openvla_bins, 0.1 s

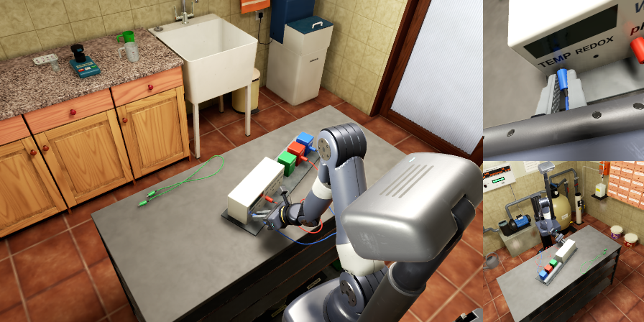R 60 200 1277, -71 15 69, 57 -46 68, 14. Base. Camera 1929, 2 -73 -69

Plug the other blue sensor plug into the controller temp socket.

126 126 130 128 128 128 0 128 128 128
